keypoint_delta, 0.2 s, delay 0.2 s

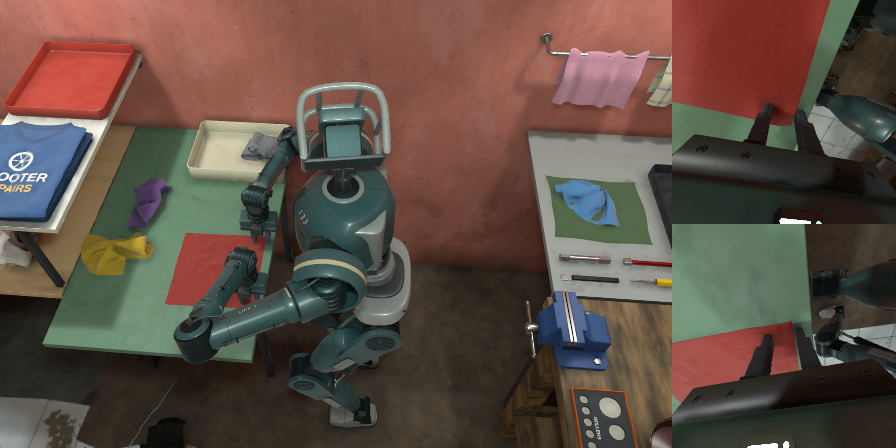R -254 1461 1076, -4 100 0, 100 4 -4, 31. L -270 1461 855, -4 100 0, 100 4 -6, 32. Base. Camera 2274, -1 79 61, 100 1 0

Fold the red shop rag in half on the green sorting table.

R496503501504500499487501500 L495503500488500501505500499 B500500500
